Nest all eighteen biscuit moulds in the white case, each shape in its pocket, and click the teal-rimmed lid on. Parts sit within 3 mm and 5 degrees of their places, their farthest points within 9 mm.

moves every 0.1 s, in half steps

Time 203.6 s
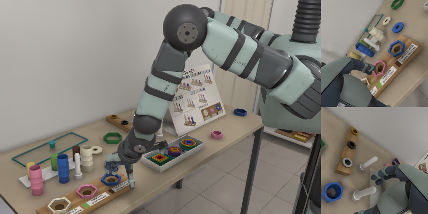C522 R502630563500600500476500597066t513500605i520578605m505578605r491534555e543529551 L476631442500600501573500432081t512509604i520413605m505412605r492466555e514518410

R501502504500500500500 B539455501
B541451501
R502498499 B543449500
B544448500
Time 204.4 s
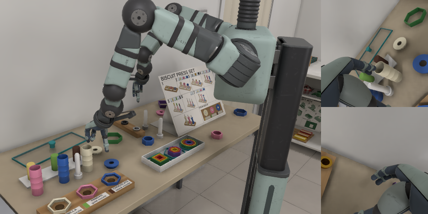C522 R476631612500600500476500597066t513500605i520578605m505578605r491534555e517528598 L450631490500600500573500432081t512509604i520413605m505412605r492466555e489518457

R505496495 B529466500
B523473500
B516481500
B508490500
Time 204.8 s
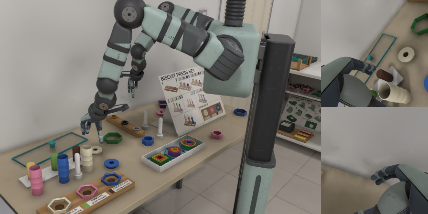C522 R470631624500600500476500597066t513500605i520578605m505578605r491534555e510528612 L444631502500600500574500432081t512509604i520413605m505412605r492466555e482517471

hold
hold
hold
hold
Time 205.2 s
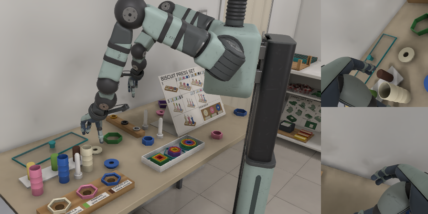C522 R471630623500600500476500597066t513500605i520578605m505578605r491534555e509528613 L445630501500600501573500432081t512509604i520413605m505412605r492466555e482517471

hold
hold
hold
hold
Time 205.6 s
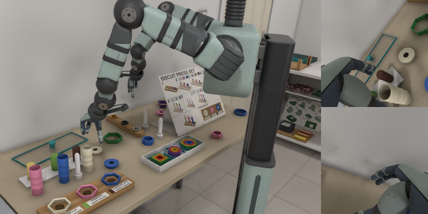C522 R470630623500600500476500597066t513500605i520578605m505578605r491534555e509528613 L444631502500600500573500432081t512509604i520413605m505412605r492466555e482518472

hold
hold
R522504518500508500500t500498500i500502500m500502500
R545508541500516500500t500495500i500506500m500505500
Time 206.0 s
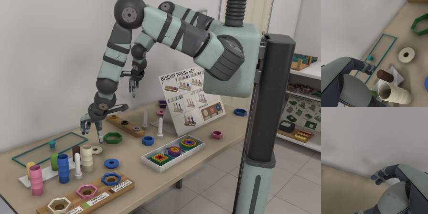C522 R473631626500600500479500598068t513499605i520579605m505579605r491534555e510529614 L444631502500600500573500432081t512509604i520413605m505412605r492466555e482518472

R567512560500526500500t500495500m500505500
R577514568500534500500
R577514568500540500500
R571512565500540500500
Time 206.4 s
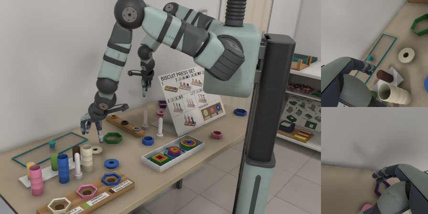C522 R488634639500600500504500600077t513495605i520584605m505583605r491534555e516530623 L444631502500600500573500432081t512509604i520413605m505412605r492466555e482518472

R565512557500540500500
R562512554500540500500
R558510553500540500500
R558508553501540498500
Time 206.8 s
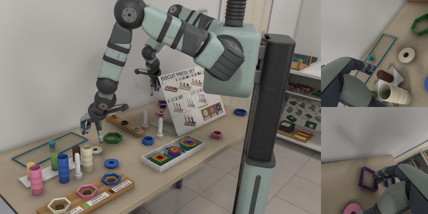C522 R501636651500600500533500594077t513495605i520584605m505583605r491534555e522532631 L444631502500600500573500432081t512509604i520413605m505412605r492466555e482518472

R557510551501540498500
R557510549500540500500
R557510549500540500500
R557510549500540500500
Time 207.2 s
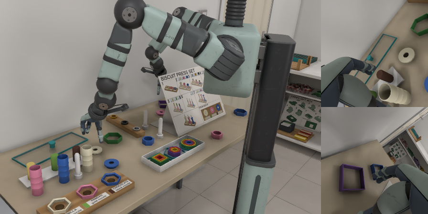C522 R512639662500600500559500581077t513495605i520584605m505583605r491534555e527535637 L444631502500600500573500432081t512509604i520413605m505412605r492466555e482518472

R557510551500540500500e530526527
R557510551500540500500
R560512554500540500500
R562514554500540500500
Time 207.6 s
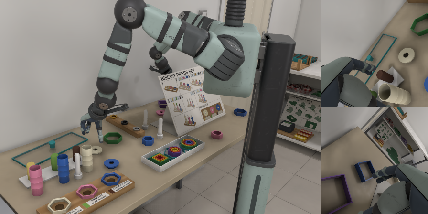C522 R525642673500600500580500560077t513495605i520584605m505583605r491534555e534540642 L444631502500600500573500432081t512509604i520413605m505412605r492466555e482518472

R563516557500540500500
R567522560500540500500
R569530560502536501500
R563538557502532501500
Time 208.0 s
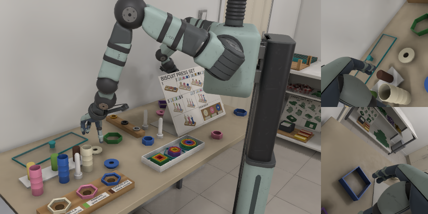C522 R538648686500600500593500536077t513495605i520584605m505583605r491534555e539547645 L444631502500600500573500432081t512509604i520413605m505412605r492466555e482518472

R545538539500524500500
R526534519500514500500
R511520505500506500500
R504506499
